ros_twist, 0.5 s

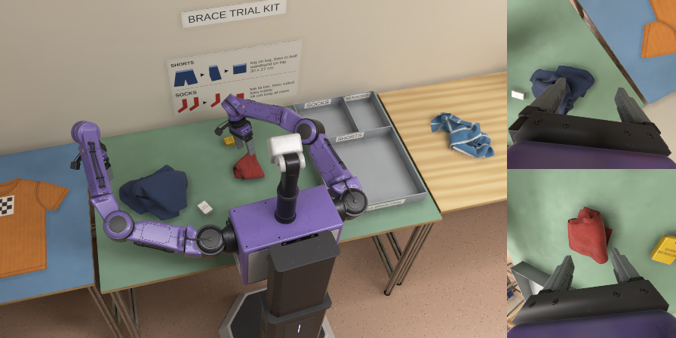R 532 -16 97, -32 -15 -94, 86 36 -35, 68. L 493 550 222, 0 0 -100, 82 58 0, 92. Base. Camera -767 381 1770, 57 -19 -80, -30 -95 1

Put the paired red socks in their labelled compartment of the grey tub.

right_twist: {linear: {x: -0.045, y: -0.016, z: 0.026}, angular: {x: 0.19, y: -0.49, z: -0.17}}
right_gripper: {position: 0.094}
left_twist: {linear: {x: 0.000, y: 0.000, z: 0.000}, angular: {x: 0.00, y: 0.00, z: 0.00}}
left_gripper: {position: 0.092}
cmd_vel: {linear: {x: 0.000, y: 0.000}, angular: {z: 0.000}}
